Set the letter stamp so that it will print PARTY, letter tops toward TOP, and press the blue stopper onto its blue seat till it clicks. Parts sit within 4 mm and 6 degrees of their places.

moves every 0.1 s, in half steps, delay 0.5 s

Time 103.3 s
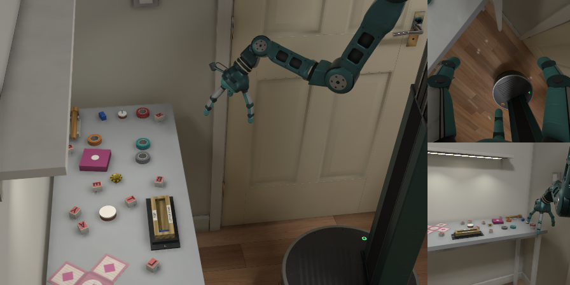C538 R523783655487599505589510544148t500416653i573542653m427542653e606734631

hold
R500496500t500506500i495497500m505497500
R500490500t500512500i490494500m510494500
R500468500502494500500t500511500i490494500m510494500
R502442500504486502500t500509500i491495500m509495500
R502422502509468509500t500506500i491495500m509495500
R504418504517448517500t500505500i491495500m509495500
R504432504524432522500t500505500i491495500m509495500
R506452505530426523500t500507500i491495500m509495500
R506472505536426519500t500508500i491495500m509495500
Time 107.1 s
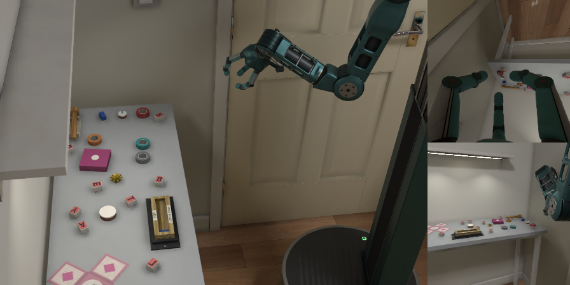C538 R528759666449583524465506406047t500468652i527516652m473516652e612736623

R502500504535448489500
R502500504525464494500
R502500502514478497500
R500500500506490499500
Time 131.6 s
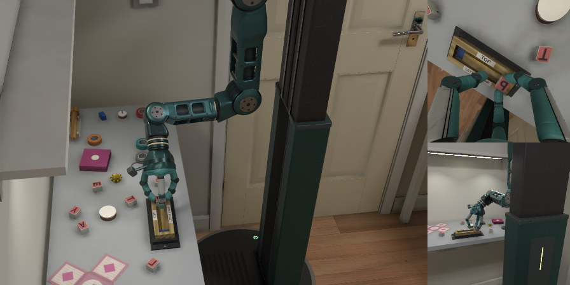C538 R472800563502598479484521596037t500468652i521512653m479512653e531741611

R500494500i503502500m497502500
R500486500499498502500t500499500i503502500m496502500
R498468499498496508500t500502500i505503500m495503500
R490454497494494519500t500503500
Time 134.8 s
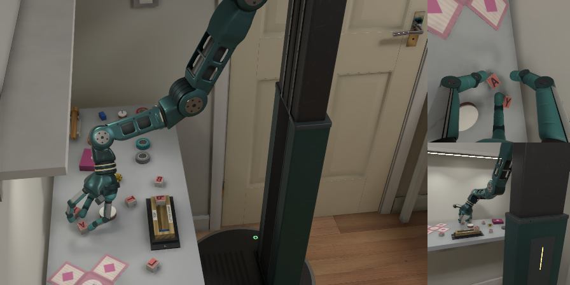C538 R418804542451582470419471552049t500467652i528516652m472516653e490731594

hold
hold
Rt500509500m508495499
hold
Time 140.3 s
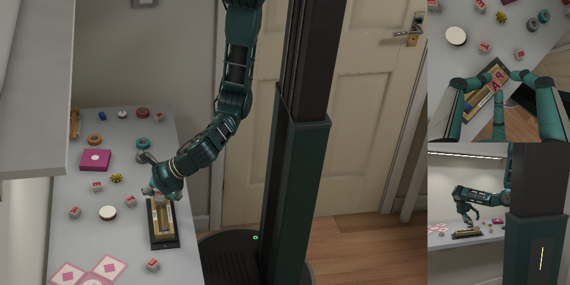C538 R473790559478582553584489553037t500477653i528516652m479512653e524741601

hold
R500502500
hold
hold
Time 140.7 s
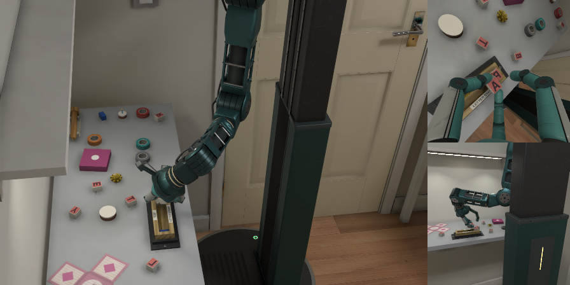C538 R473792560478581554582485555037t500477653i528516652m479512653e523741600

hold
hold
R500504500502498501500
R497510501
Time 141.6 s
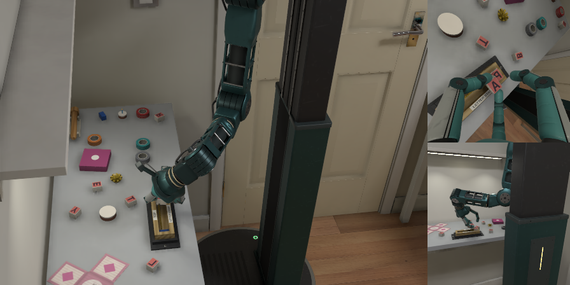C538 R473793560478581555582485555037t500477653i528516652m479512653e523741600

R500510500
R502506501
R502504501499500497500
R500504500501500492500
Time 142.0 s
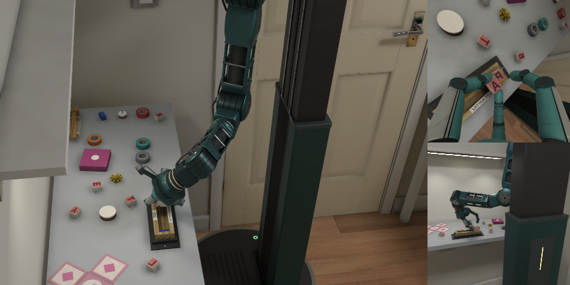C538 R473796560478581555581485556037t500477653i528516652m479512653e523741600

R496504501502500486500
R494504500504500482500
R494504500502500482500
R494506500502500488500
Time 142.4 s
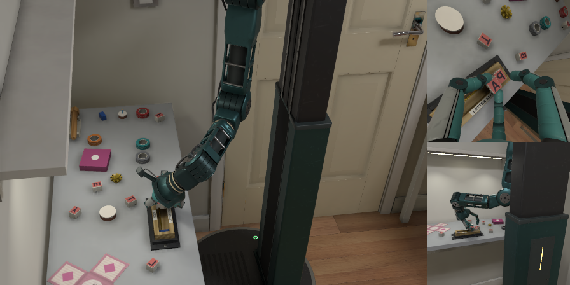C538 R474797560478581554581484556037t500477653i528516652m479512653e523741600

R496506501500500494500
R499506502501500498500
hold
hold
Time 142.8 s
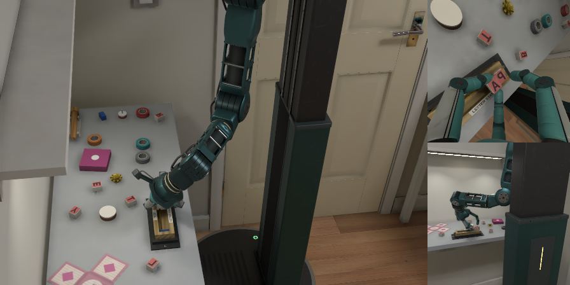C538 R473798560487582556579475556037t500477653i528516652m479512653e521741598

hold
R499500502t500500499m500500499
R499500504t500499500m501500500
Ri501501500m499500500
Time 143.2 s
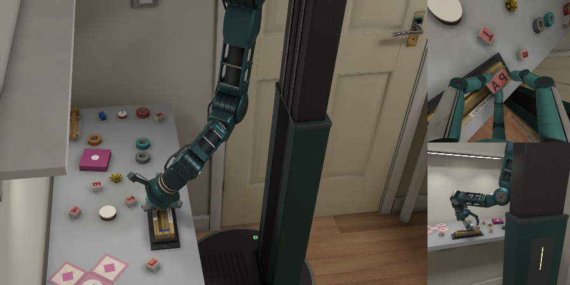C538 R472799560489582556578472556037t500477653i528516652m479512653e521740597

Rt500499500i502501500m499501500
Rt500498500i503502500m498501500
R499498502t500497500i503502500m498501500
R499494502t500491500i504503500m494503500
R499486502t500493499i502501500
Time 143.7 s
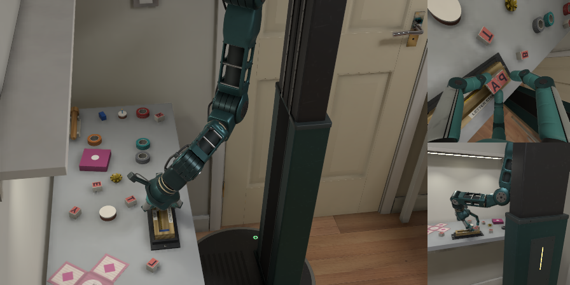C538 R472799561489582556578472556039t500475653i528516652m478513653e521740597

R501470504494508506500t500496499
R499458510485518514500i498499500
R496464520467532525500i497498500m500500499
R493478527451542535500i496498500
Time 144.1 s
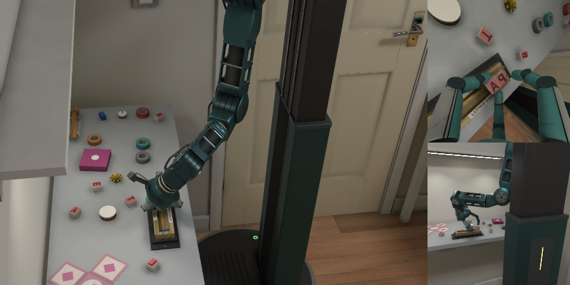C538 R472799561489582556578472555046t500471653i532518652m475514653e521740597

R488488532443548538500i496498500
R484492531442552536500
R478496529443554532500
R472498529444558530500
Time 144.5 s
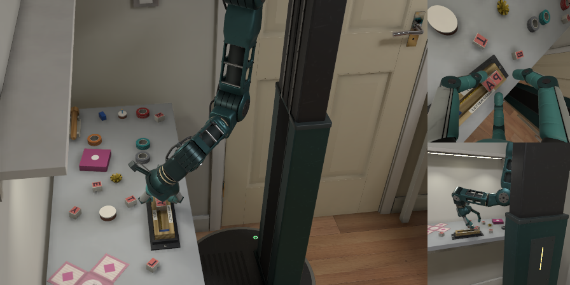C538 R472792562488587548587486548051t500467652i532518652m472516653e524741603

R467500529445560526500
R462500532446564523500
R459500537448566519500
R455500540451568516500
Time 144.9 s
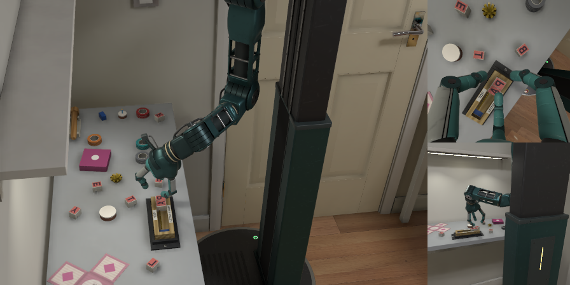C538 R468790569474596513597525506048t500467652i528516652m472516652e532741618

R457500547454570512500
R461500555455572511500
R469500564455574509500
R477500570458576505500
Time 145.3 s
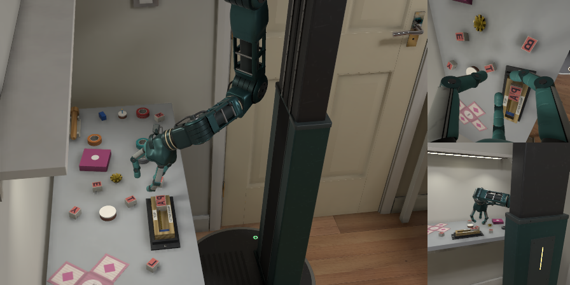C538 R460790574462592493585532459048t500467652i528516652m472516652e537740623

R487500578461578502500
R497500581464578501500
R506500584466578500500
R513500582467578498500
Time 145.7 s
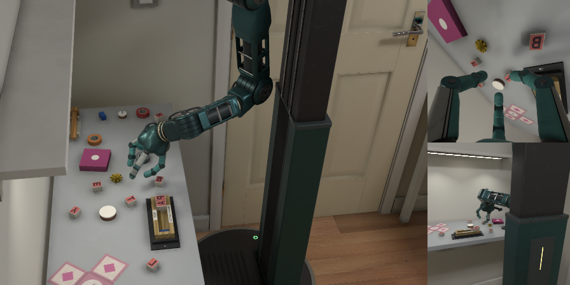C538 R452790585450585486551516415048t500467652i528516652m472516652e540740621

R518500580467580498500
R523500579468580500500
R526500576468578502500
R529500572467578504500
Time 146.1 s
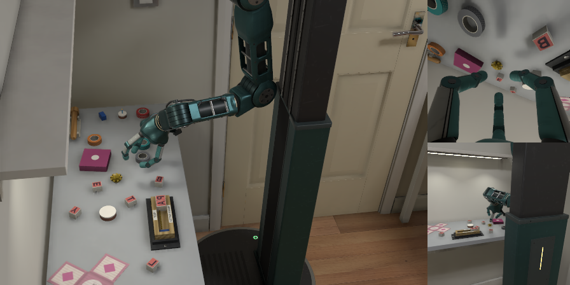C538 R451790602443582493498490400048t500467652i528516652m472516652e543740618

R528500570467580506500
R527500566468578507500
R523500564468578509500
R522500562469578511500
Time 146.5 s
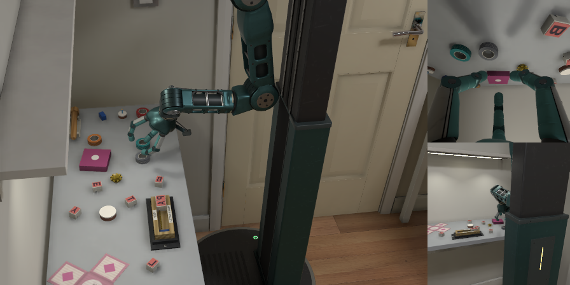C538 R456790620443582507441466427048t500467652i528516652m472516652e544740613

R520500561469580511500
R518500561469580511500
R514500559470578514500
R510500560472578516500
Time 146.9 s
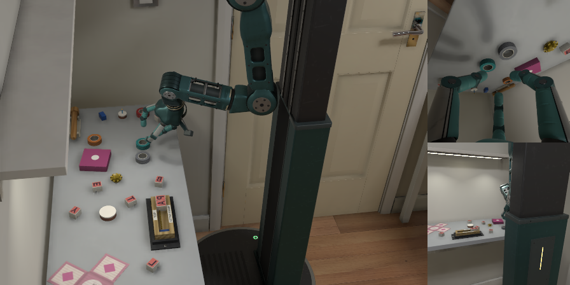C538 R461790633445582518418451471048t500467652i528516652m472516652e543740607

R506500559472580516500
R502500559471580518500
R500500559471578518500
R500502559472578521500
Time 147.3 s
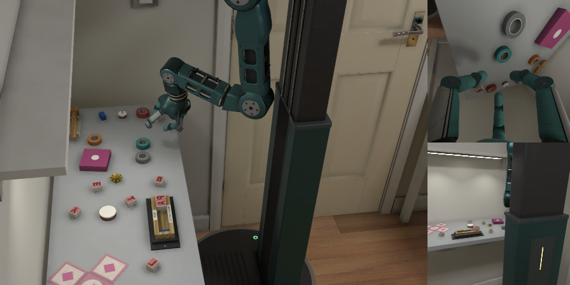C538 R465790647452582531426444536048t500467652i528516652m472516652e538741604

R498502558473578525500
R497506556474576529500
R496508551477572532500
R499512544481566534500
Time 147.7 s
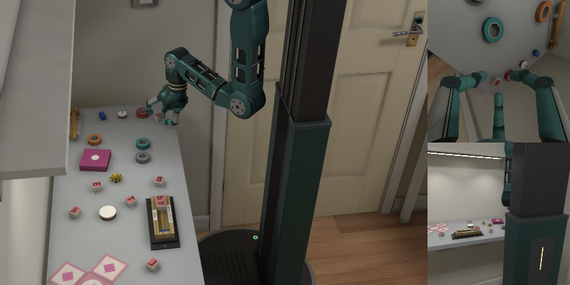C538 R466790659461584538466449579048t500467652i528516652m472516652e531741606

R501516530487548527500
R501520515494526517500
R501516504499510508500
R500510500
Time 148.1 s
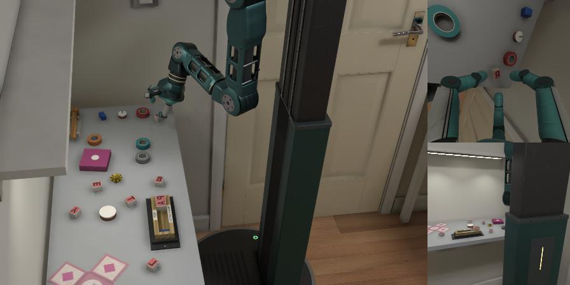C538 R465792671465584542522464591048t500467652i528516652m472516652e528742609

R500504500
hold
hold
R497506503
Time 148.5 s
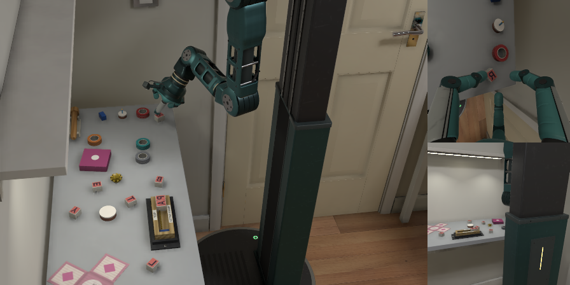C538 R465795674464582545542471586048t500467652i528516652m472516652e529742607

R494514504
R491526510
R487534513
R487534513
R490528511
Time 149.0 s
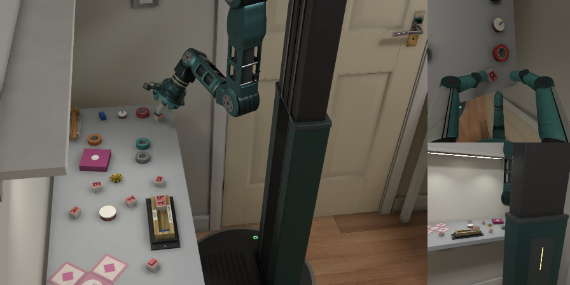C538 R465796674464582545542471586048t500467652i528516652m472516652e529742607

R493522508
R496514505
R497508503
hold
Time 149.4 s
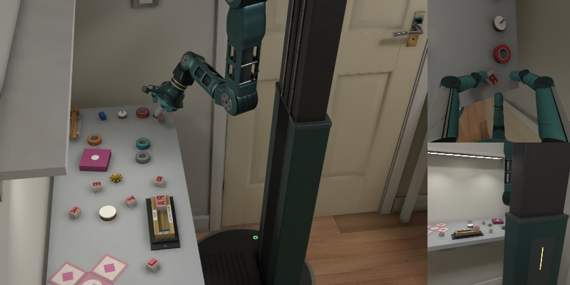C538 R463801676464582545541471586048t500467652i528516652m472516652e527742610

hold
hold
Rt500509500m507496500
hold
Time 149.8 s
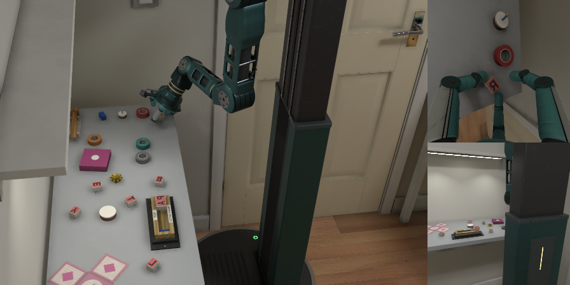C538 R462805677464582545541471586048t500467652i528516652m472516652e526742612

hold
Rm503498500
Rt500502500m503498500
Rt500503500m504498500
Rt500504500m505497499
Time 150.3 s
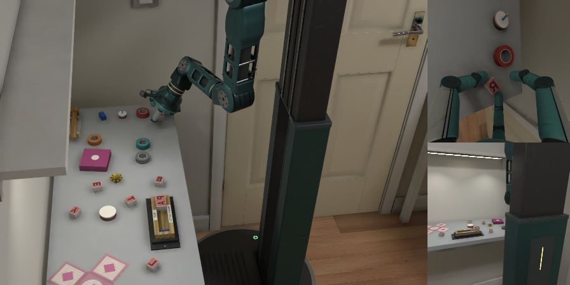C538 R462805678464582545541471586041t500474652i528516652m476514652e525742612

Rt500504500m506496499
Rt500504499m507496498
hold
hold
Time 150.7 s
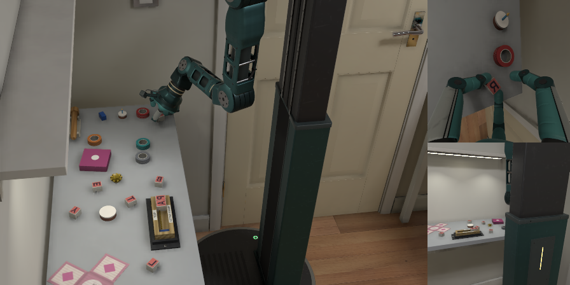C538 R462805678464582545541471586038t500476653i528516652m479512653e525742612

R500496500
R500486500
R501462498501496496500
R501440492502488492500
R502430475511468480500
R503434459519446468500
R505452447524432466500
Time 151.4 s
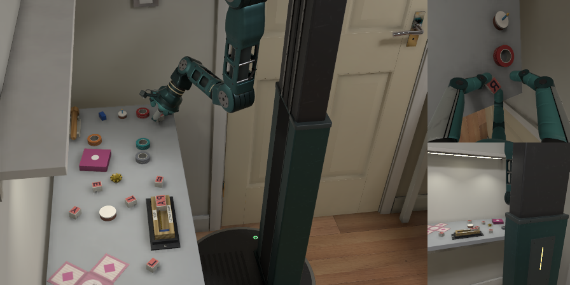C538 R462805678464582545541471586037t500476653i528516652m480512653e526742612

R504468441527426469500
R506484437529424474500
R506490435530424478500
R507496433531424481500
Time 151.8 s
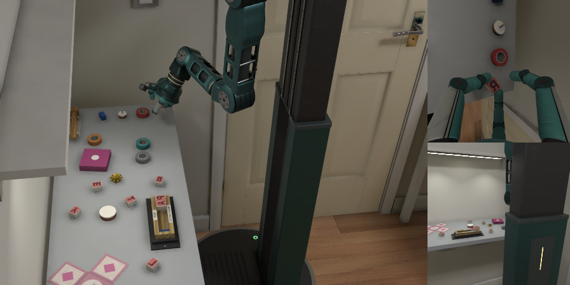C538 R463791673465583543518461590037t500476653i528516652m480512653e526742611

R505498432531424483500
R501498433530422480500
R496498434528422479500
R494500435527424481500
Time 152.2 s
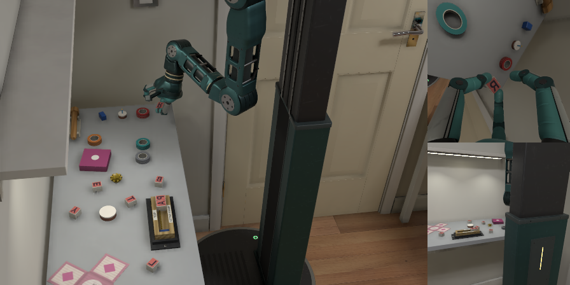C538 R463787662460582541470446579037t500476653i528516652m480512653e530741607

R489502436528424484500
R487502435530422485500
R484500434530422486500
R482500431529422488500
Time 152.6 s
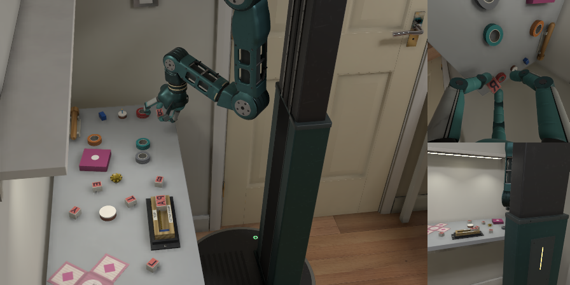C538 R464786648450580533429440537037t500476653i528516652m480512653e538741604

R478500430530422491500
R475500427532422491500
R474500424532422493500
R475500421530422497500
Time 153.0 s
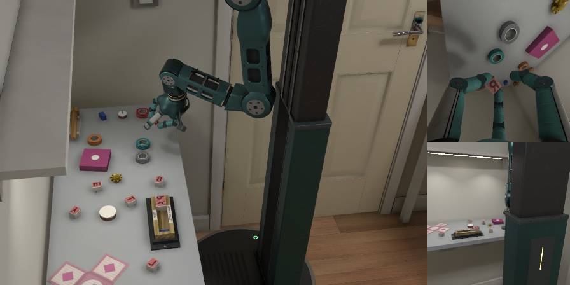C538 R461786634445581521417448482037t500476653i528516652m480512653e543740608

R478500417530422499500
R483500415531422502500
R486498413530422504500
R494500414532422504500
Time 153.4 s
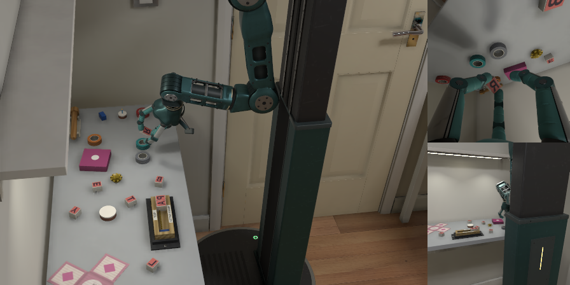C538 R457786619443582508439464430037t500476653i528516652m480512653e544740613

R502500415533424502500
R514500418535424501500
R521498423538426500500
R531498430540426498500
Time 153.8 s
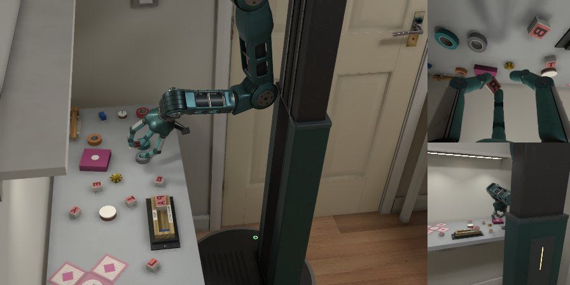C538 R453786601443582494486484402037t500476653i528516652m480512653e542740618

R537498436543428497500
R542500446546430494500
R544500453549432493500
R541500457550434489500
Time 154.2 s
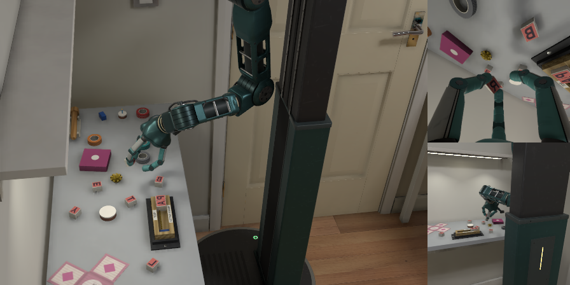C538 R455786582449585485546511412037t500476653i528516652m480512653e539740622

R538502460555436486500
R531502464556440482500
R528502465559444481500
R522502465560446477500
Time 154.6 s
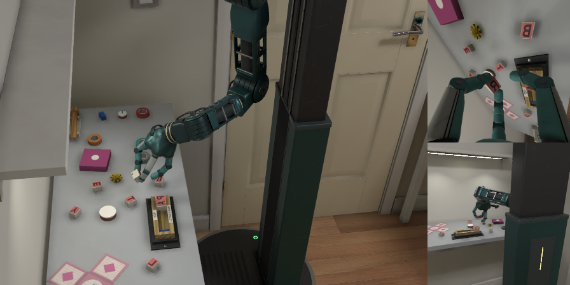C538 R462786572458590489578530446037t500476653i528516652m480512653e535740624

R519506466562448476500
R513508466564452472500
R510510468562454470500
R505514472548462474500
